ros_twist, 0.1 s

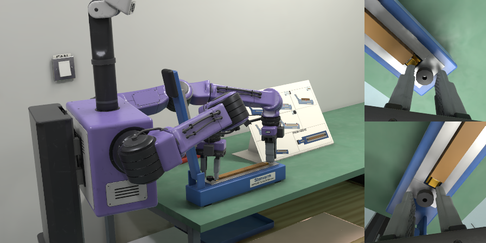R 413 144 87, -8 -3 -100, 81 -58 -5, 32. L 686 213 88, 0 0 -100, 66 75 0, 32. Base. Camera -284 -1479 736, 34 91 -25, 93 -36 -5

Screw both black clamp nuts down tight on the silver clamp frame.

right_twist: {linear: {x: -0.001, y: -0.003, z: 0.003}, angular: {x: 0.09, y: 0.04, z: 1.12}}
right_gripper: {position: 0.032}
left_twist: {linear: {x: 0.000, y: 0.000, z: 0.000}, angular: {x: 0.02, y: 0.03, z: 1.19}}
left_gripper: {position: 0.032}
cmd_vel: {linear: {x: 0.000, y: 0.000}, angular: {z: 0.00}}
